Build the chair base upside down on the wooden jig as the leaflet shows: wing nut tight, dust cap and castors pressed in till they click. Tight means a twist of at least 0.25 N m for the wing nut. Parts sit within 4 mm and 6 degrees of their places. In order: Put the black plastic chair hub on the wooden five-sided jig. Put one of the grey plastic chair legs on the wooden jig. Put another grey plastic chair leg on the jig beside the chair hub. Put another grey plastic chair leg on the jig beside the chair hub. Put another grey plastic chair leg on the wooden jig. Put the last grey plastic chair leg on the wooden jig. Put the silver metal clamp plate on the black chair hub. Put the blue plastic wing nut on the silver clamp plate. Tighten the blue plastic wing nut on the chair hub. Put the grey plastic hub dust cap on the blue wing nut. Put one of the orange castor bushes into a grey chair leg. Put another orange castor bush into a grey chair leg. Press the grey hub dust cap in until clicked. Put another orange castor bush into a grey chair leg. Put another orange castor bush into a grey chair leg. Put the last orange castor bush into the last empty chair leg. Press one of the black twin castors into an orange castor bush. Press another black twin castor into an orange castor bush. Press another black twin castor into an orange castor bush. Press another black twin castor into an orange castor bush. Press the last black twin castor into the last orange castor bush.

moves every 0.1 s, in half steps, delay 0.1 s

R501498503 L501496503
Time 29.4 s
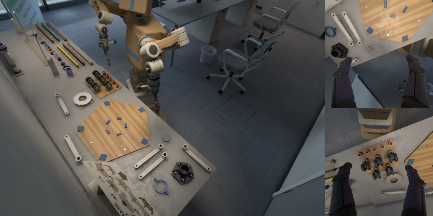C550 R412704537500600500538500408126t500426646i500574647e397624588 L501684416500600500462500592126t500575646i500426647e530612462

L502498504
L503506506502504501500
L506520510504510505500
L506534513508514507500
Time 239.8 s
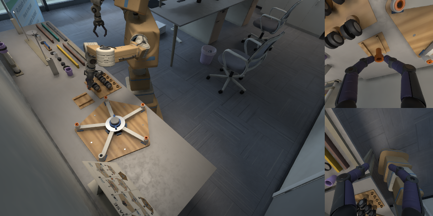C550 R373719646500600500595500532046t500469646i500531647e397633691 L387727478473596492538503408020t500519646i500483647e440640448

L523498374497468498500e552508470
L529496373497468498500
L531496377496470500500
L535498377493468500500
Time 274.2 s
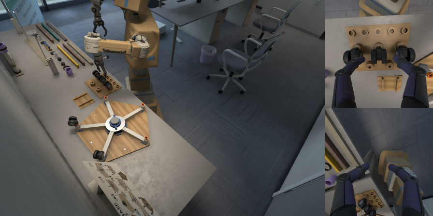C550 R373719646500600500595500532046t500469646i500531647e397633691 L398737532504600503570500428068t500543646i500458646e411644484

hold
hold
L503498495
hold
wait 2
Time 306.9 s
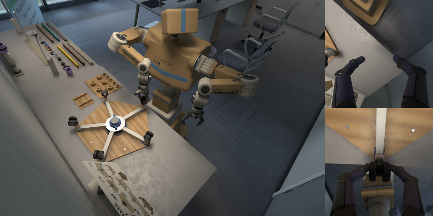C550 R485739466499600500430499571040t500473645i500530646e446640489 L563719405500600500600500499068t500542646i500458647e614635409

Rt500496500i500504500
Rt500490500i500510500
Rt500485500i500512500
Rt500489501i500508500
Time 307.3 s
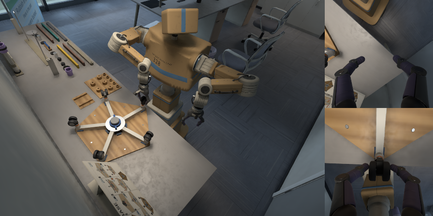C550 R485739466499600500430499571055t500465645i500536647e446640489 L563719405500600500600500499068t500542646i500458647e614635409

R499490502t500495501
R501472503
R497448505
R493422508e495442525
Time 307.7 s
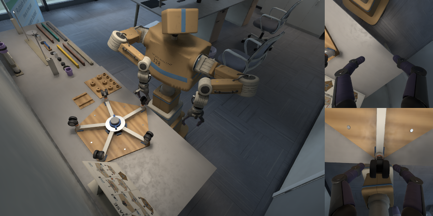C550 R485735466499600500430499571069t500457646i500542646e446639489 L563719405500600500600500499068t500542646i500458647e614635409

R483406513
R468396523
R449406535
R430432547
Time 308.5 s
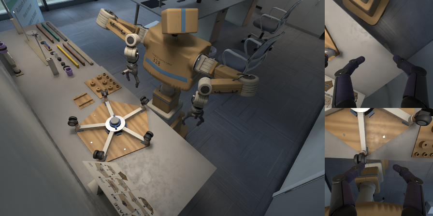C550 R464709480500600499430500571068t500457646i500542646e428619513 L563719405500600500600500498068t500542646i500458647e614635409

R483516513
R494508506
hold
hold
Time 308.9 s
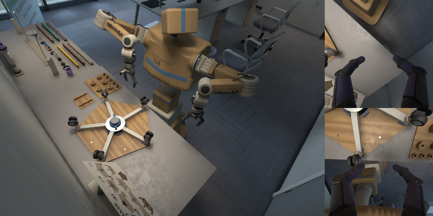C550 R461712482499600500430500571068t500457646i500542646e424621515 L563719405500600500600500499068t500542646i500458647e614635409

hold
hold
hold
hold
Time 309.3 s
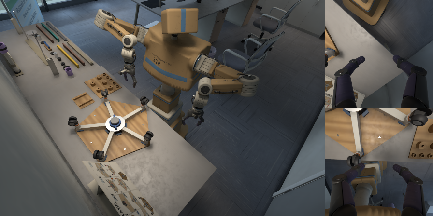C550 R461712482499600500430499571068t500457646i500542646e424621515 L563719405500600500600500499068t500542646i500458647e614635409

hold
hold
hold
hold
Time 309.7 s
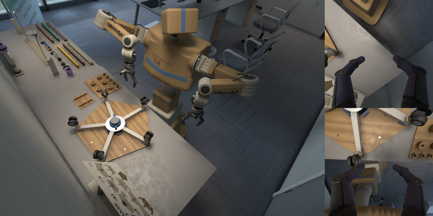C550 R461712482499600500430499571068t500457646i500542646e424621515 L563719405500600500600500499068t500542646i500458647e614635409

done
